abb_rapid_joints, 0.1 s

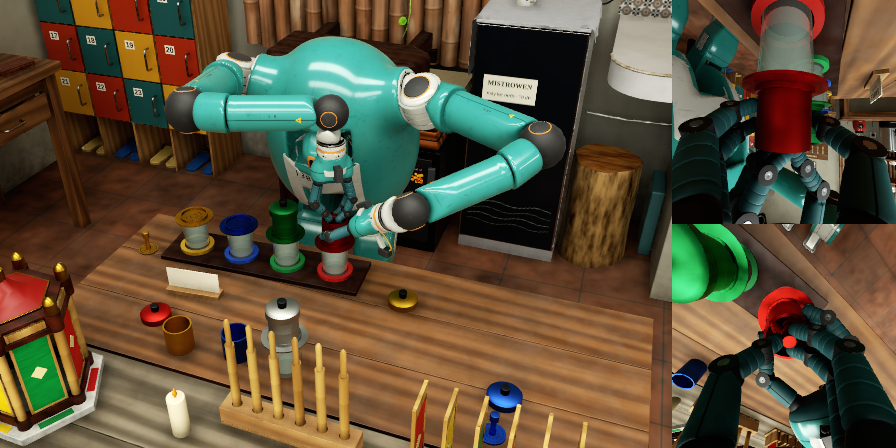R joints 125 24 -72 99 99 -92 -27, 372 107 922, 2 0 -100, -63 78 -1, 2, tips 0 -8 144, 12 13 146, -12 10 145. L joints 87 84 -71 116 -33 58 2, 370 113 886, -35 -77 -54, 90 -43 2, 48, tips 0 33 145, 12 -33 146, -12 -32 146. Torso joints 385. Base. Camera 1580 525 1723, -80 -27 -54, -31 95 -2
T_ROB_R: MoveAbsJ [124.7,24.4,-72.2,99.0,98.5,-92.1,-27.0], vmax, fine, tool0;
T_ROB_R: g_MoveTo 2.3;
T_ROB_R: Set_thumb [0.0,-8.3,144.4];
T_ROB_R: Set_index [11.5,12.7,145.9];
T_ROB_R: Set_middle [-11.5,9.6,145.2];
T_ROB_L: MoveAbsJ [87.4,83.8,-71.4,116.2,-33.3,57.6,2.1], vmax, fine, tool0;
T_ROB_L: g_MoveTo 48.2;
T_ROB_L: Set_thumb [0.0,33.1,145.1];
T_ROB_L: Set_index [11.5,-32.7,146.1];
T_ROB_L: Set_middle [-11.5,-31.6,146.4];
Set_torso [384.6];
Set_base [0.0,0.0,0.0];

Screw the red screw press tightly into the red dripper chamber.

T_ROB_R: MoveAbsJ [125.2,24.6,-72.9,99.3,99.1,-91.2,0.7], vmax, fine, tool0;
T_ROB_R: g_MoveTo 0.0;
T_ROB_R: Set_thumb [0.0,16.2,129.5];
T_ROB_R: Set_index [11.5,-7.7,135.9];
T_ROB_R: Set_middle [-11.5,-6.9,137.1];
T_ROB_L: MoveAbsJ [87.3,83.6,-71.5,116.0,-33.4,57.4,2.0], vmax, fine, tool0;
T_ROB_L: g_MoveTo 33.8;
T_ROB_L: Set_thumb [0.0,3.0,134.5];
T_ROB_L: Set_index [11.5,-8.1,139.4];
T_ROB_L: Set_middle [-11.5,-6.7,138.6];
